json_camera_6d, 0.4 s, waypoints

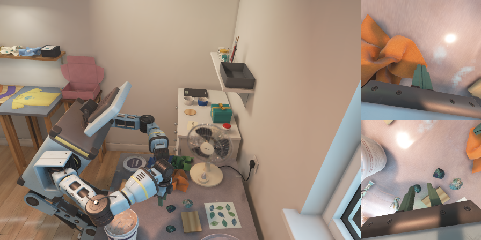R -87 395 1256, -6 85 52, 38 -46 81, 32. L -114 367 1522, -6 85 52, -97 7 -23, 0. Base. Camera 1129, 6 -85 -52
{"right": {"position": [-0.087, 0.395, 1.256], "rotation": [-0.924, -0.246, 0.292, 0.377, -0.458, 0.805], "gripper": 0.032}, "left": {"position": [-0.114, 0.367, 1.522], "rotation": [0.232, 0.515, -0.825, -0.971, 0.070, -0.229], "gripper": 0.000}, "base": [0.000, 0.000, 0.000]}

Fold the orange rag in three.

{"right": {"position": [-0.087, 0.395, 1.256], "rotation": [-0.924, -0.246, 0.292, 0.377, -0.458, 0.805], "gripper": 0.032}, "left": {"position": [-0.126, 0.355, 1.521], "rotation": [0.168, 0.518, -0.838, -0.984, 0.038, -0.174], "gripper": 0.005}, "base": [0.000, 0.000, 0.000]}
